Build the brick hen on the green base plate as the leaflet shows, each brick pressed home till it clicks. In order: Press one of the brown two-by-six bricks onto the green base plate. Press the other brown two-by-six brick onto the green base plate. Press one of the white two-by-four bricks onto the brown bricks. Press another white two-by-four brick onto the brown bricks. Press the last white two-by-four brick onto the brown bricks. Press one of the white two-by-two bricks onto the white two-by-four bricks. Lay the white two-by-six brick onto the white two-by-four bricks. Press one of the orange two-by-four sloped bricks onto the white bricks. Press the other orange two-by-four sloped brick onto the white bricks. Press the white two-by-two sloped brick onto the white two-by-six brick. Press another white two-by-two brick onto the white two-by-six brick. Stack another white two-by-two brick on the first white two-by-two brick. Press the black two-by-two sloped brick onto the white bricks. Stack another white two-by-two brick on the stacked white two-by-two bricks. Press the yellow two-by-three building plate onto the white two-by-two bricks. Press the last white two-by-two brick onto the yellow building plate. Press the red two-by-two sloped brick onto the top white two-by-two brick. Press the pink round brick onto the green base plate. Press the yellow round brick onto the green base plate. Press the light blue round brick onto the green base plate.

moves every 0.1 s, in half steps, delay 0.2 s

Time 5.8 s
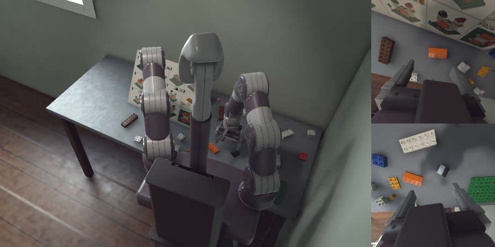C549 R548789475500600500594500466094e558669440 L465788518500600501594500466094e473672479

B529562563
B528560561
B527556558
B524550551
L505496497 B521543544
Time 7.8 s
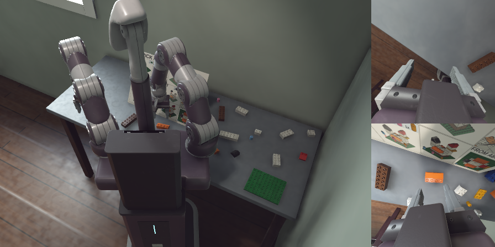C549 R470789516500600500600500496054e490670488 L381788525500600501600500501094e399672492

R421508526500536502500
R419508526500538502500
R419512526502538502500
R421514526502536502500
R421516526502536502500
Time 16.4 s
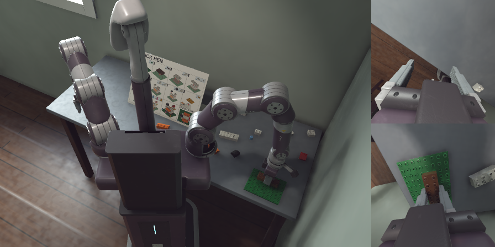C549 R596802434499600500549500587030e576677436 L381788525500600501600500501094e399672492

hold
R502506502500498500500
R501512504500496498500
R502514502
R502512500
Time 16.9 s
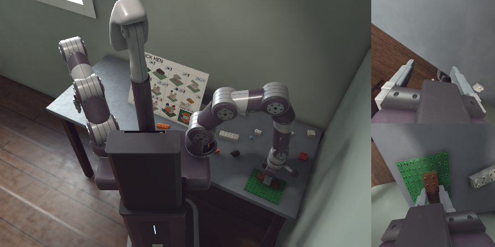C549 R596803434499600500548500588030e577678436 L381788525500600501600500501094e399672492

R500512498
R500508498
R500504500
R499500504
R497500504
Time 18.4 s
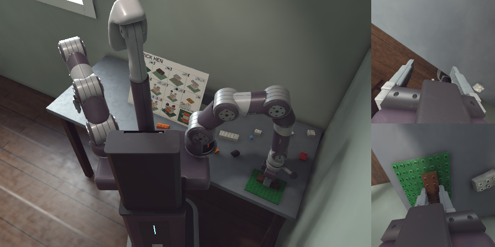C549 R596806435500600500548499588030e579681436 L381788525500600501600500501094e399672492

hold
R498516500
R498508500
R498506500
R500504500
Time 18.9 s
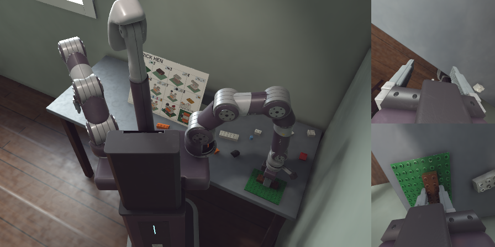C549 R596807435500600500548500588030e580682436 L381788525500600501600500501094e398672492

hold
R500502500
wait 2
R498502500500500500513
hold
R500502500
hold
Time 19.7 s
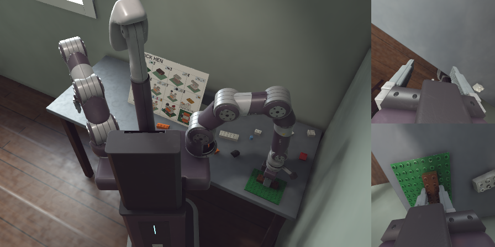C549 R596807435500600501548500588042e579682436 L381788525500600501600500501094e399672492

hold
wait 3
R498500502
hold
hold
hold
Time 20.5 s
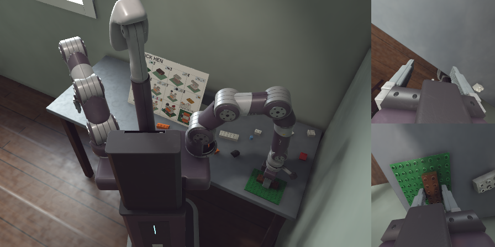C549 R596808435500600500548500588043e580682436 L381788525500600501600500501094e399672492

R494476511
R486454528
R473454560500494500500
R464470586500490500540
R460484604500488502540
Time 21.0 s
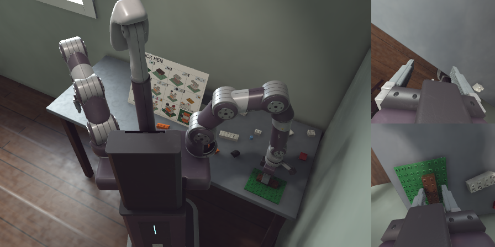C549 R594802439500600500547500588043e577678438 L381788525500600501600500501094e399672492

R457488607500488502540
R457490607502488500515
R455490607502488500500
R455490605502488500500
R457490609502488500500
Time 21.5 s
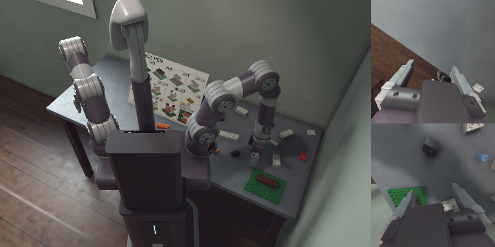C549 R585798463500600499539501592094e570673458 L381788525500600501600500501094e399672492

R457492609502490500500
R457494607502490502500
R457496607504488503500
R455496609504488503500
R455498607502488500500
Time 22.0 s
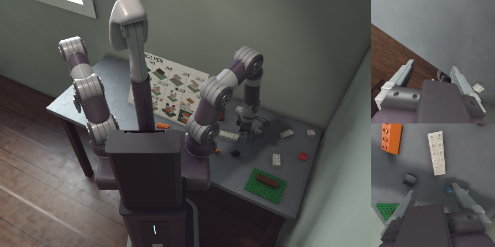C549 R573796493501600499529501596094e559672477 L381788525500600501600500501094e399672492

R455498607502488500500
R457498607504488501500
R457498607504488503500
R457500606502488502500
R459502600502490502500
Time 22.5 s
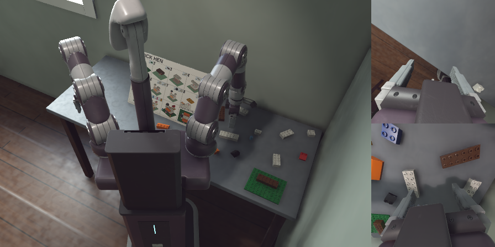C549 R561796521501600499518501598094e548675493 L381788525500600501600500501094e399672492

R467510581502492500500
R478518557502494500500
R488516528
R496506511
hold
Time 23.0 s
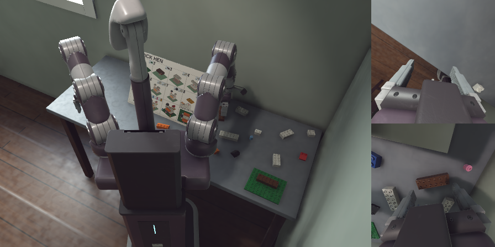C549 R553798541500600499511501599094e541683504 L381788526500600501600500501094e399672492

hold
hold
hold
R493510494502498500500
R488522491
R489528492500498500500
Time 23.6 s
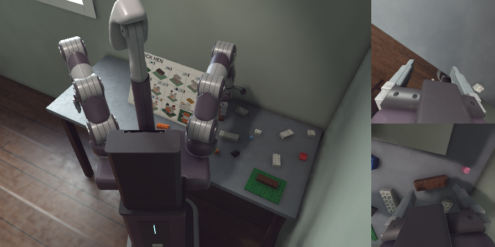C549 R553799542500600499511501599094e541684505 L381788525500600501600500501094e399672492

R497524495
R500518498
R500512498
hold
hold
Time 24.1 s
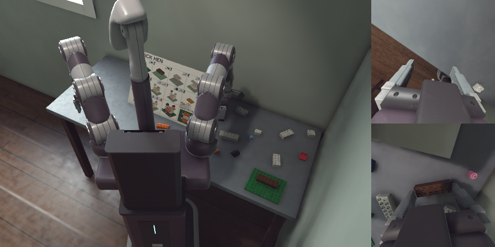C549 R551805541500600500510500600094e541688507 L381788525500600501600500501094e399672492

R500498498500500500460
R500498498500500500460
R500498500502500500460
hold
R500498498500500500500
R500498498500500500460
R500500498500500500490
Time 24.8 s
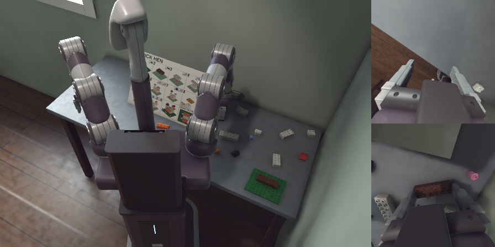C549 R551806541500600500510500600088e541688507 L381788525500600501600500501094e399672492

R500500498500500500490
R500500498500500500490
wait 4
R505474487
R510452473500504500500
R516452452500518500500
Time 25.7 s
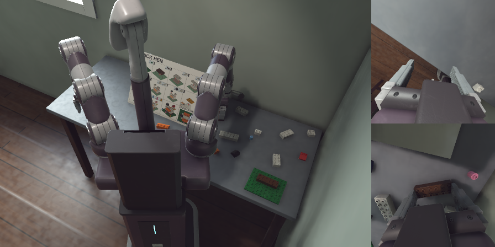C549 R551805541500600500510500600088e541688507 L381788525500600501600500501094e399672492

R523470431498532500500
R527482422498538500500
R529488420498540500500
R529490420500540500500
R527492420500540500500
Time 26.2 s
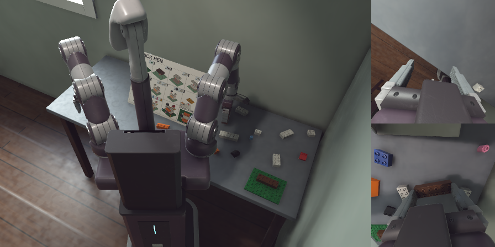C549 R556797526500600501532499595088e543678498 L381788525500600501600500501094e399672492

R527492418498542500500
R527490418498542500500
R529490420498540500500
R529492420498540500500
R529492420498540500500
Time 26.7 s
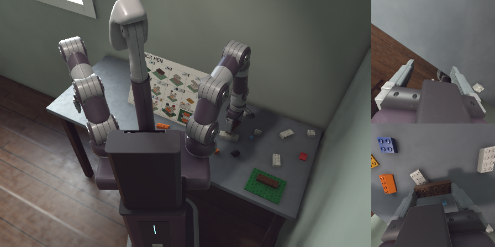C549 R564795506500600501564499577088e550672487 L381788525500600501600500501094e399672492

R527494418500540500500
R527494418500540500500
R529494418498540500500
R529496418498542500500
R529496418498540500500
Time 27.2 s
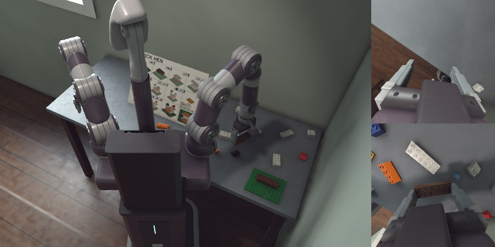C549 R571793485500600501587500550088e556669474 L381788525500600501600500501094e399672492

R528498416498540500500
R527498418498540500500
R529498418498542500500
R529498418498542500500
R528500416498540500500
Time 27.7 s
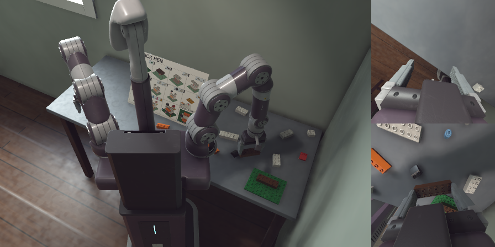C549 R578792465500600501599500516088e563667460 L381788525500600501600500501094e399672492

R527500418498540500500
R529500418498540500500
R529498418498540500500
R527498418498540500500
R527500420498540500500
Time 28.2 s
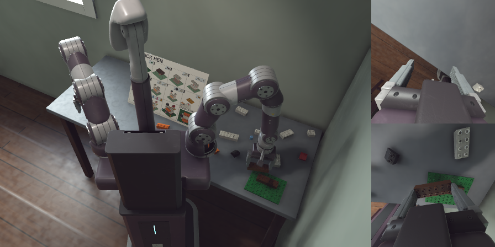C549 R586793444500600501598501479088e567668445 L381788525500600501600500501094e399672492

R525512430498532500500
R520520445498524500500
R511516468
hold
hold
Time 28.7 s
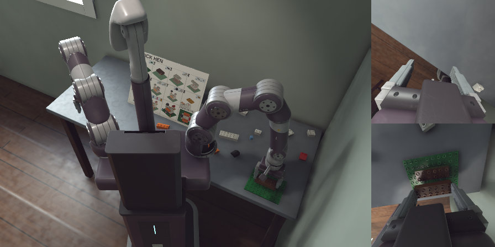C549 R592795428500600501588501453088e570671432 L381788525500600501600500501094e399672492

hold
R499504504
R501512506500502500500
R501522506
R500528502
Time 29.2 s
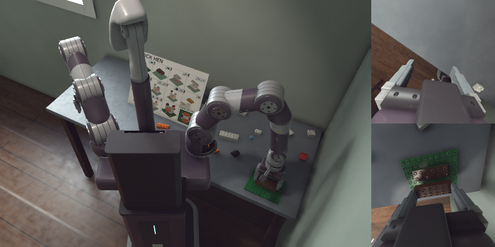C549 R592796427500600500588500453088e571672431 L381788525500600501600500501094e399672492

R500524502
R502518502
R504512501
R502508500
hold
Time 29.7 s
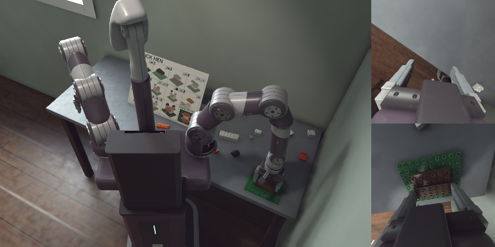C549 R593802428500600500588500452088e575677431 L381788525500600501600500501094e399672492

R498500502
R496500501
R496502501
hold
R500500498
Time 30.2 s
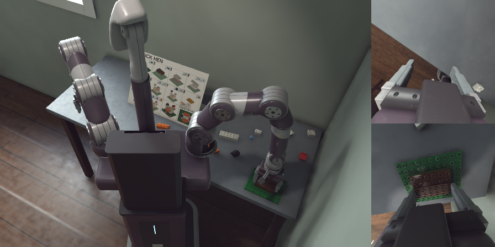C549 R593803429500600500588500452088e575678431 L381788525500600501600500501094e399672492

hold
R502502498
R502508500
R500516500
R500522500
R500528500
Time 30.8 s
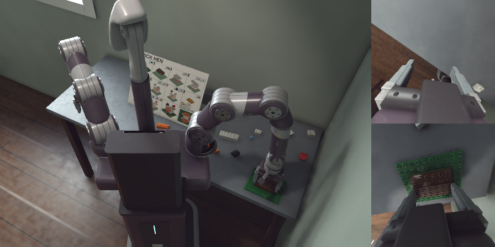C549 R593803428500600500588500452088e576678431 L381788525500600501600500501094e399672492

R500528500
hold
R500516500
R500510500
R500504500
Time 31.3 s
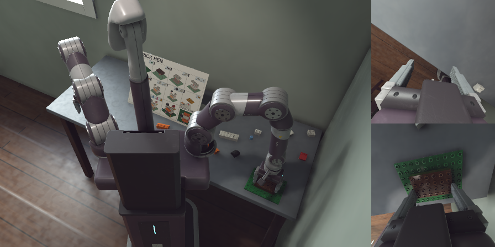C549 R593804428500600500588500452088e576679431 L381788525500600501600500501094e398672492

R500500500
hold
hold
R498500500500500500510
hold
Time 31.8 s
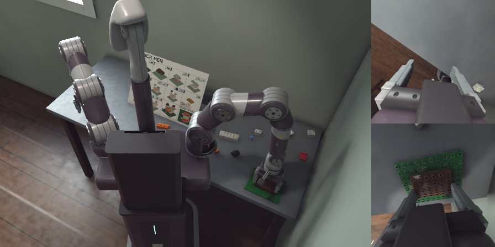C549 R593804428500600500588500452088e576679431 L381788525500600501600500501094e399672492

hold
hold
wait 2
R498486520
R494474546
R492472578500502500500
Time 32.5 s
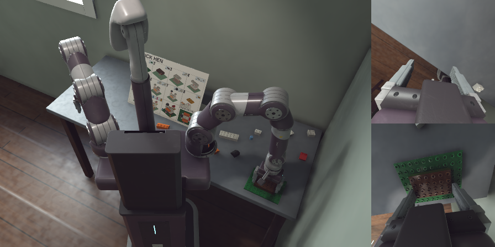C549 R593804428500600500588500452094e576679431 L381788525500600501600500501094e399672492

R489480600500504500491
R489488612500504500500
R488490614502504500500
R488490616502504500500
R488490614502504498500
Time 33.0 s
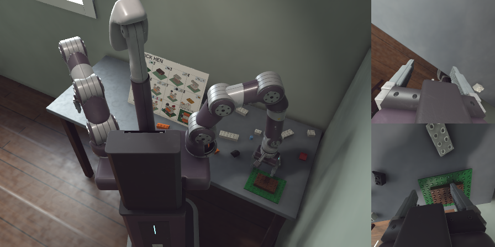C549 R590799449500600499587500450085e573674447 L381788525500600501600500501094e399672492

R486490616502504500500
R486490614504504501500
R488492614504504501500
R488494614504504501500
R488496614502504500500
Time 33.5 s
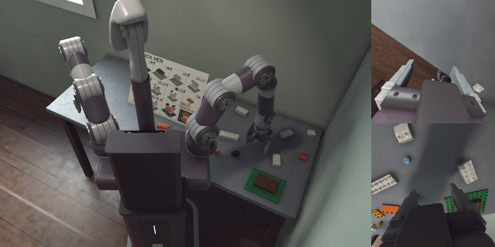C549 R587797478500600499585499447085e567673468 L381788525500600501600500501094e399672492

R488496616502504500500
R486498614504504501500
R486498614504504501500
R488498616502504500500
R488498614502504500500
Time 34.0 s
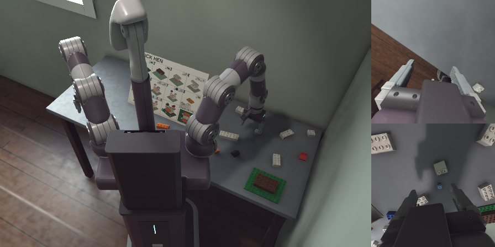C549 R584796508500600499583499444085e561677484 L381788526500600501600500501094e399672492

R489500612504504501500
R490500606504504501500
R492510586
R494518560502502500500
R495516532
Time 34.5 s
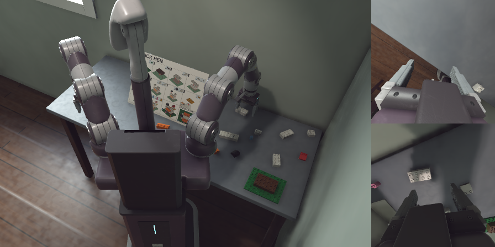C549 R581796534500600499581500441085e556686499 L381788526500600501600500501094e399672492

hold
R500498500502500498500
hold
hold
R498516502
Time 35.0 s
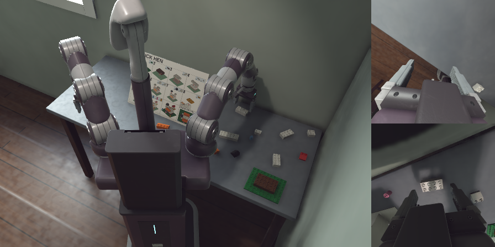C549 R579799545500600500580500440085e556691503 L381788525500600501600500501094e399672492

R495532505
R497536504
R500530500
R500522498
R498516498
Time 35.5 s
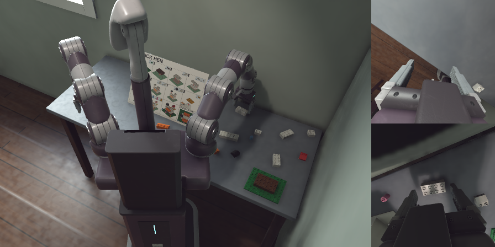C549 R579804546500600500580500440085e556695505 L381788526500600501600500501094e399672492

R498510498
hold
R500500500
R500498500500500500460
R500498498500500500460
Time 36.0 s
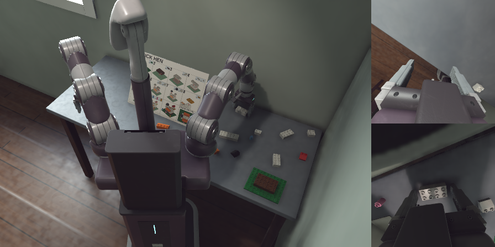C549 R579809546500600500580500440085e556698506 L381788525500600501600500501094e399672492

R498498498500500500460
R498498498500500500460
R498498498500500500490
R500498498502500500490
R500498498502500500490
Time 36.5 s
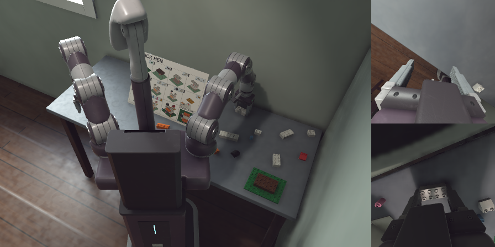C549 R579809546500600500580500440062e556698506 L381788525500600501600500501094e399672492

hold
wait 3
R500474490
R503452474500502500500
R508450444500514500500
R510464414498528500500
